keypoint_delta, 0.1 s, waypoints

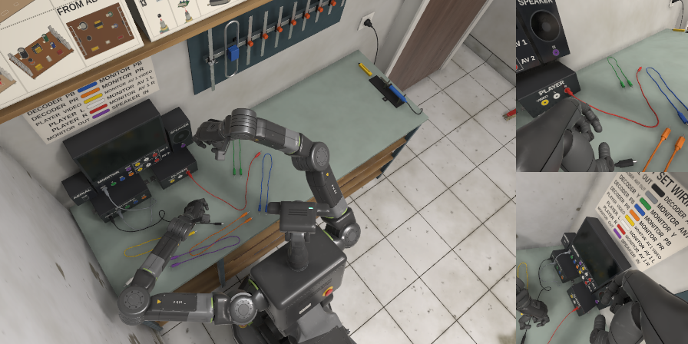R -86 1077 611, 0 100 0, -91 0 41, 8, tips 18 31 106, 18 64 108, 7 43 74, -10 40 66, -22 39 60. L -108 1516 560, 50 86 9, 18 0 -98, 8, tips 18 -31 106, 18 -64 107, 7 -44 74, -10 -40 66, -22 -39 60. Base. Camera 1604, 6 89 45, 100 -6 0

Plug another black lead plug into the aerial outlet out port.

R499500499505500498497500502t500500500i500500500m500500499r500500500l500500500 L503556494496500474506500484t500500500i500500500m500500500r500500500l500500500 B500500500
